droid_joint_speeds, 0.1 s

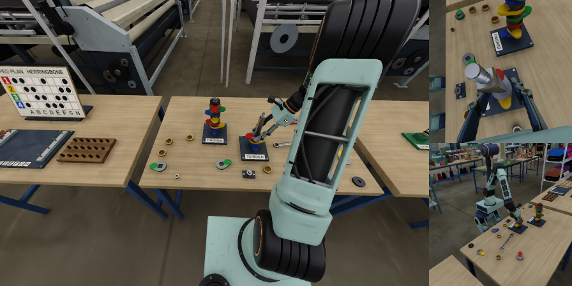R joints 9 33 -17 102 40 67 -138, 487 -48 956, 0 50 -87, 100 0 0, 55. Torso joints 357. Base. Camera -4 139 1487, 62 3 -78, 5 -100 0

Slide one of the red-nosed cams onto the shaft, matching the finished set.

[0.00, 0.03, 0.01, 0.00, 0.01, -0.02, -0.01, 0.64, 0.000, 0.000, 0.000, 0.00]
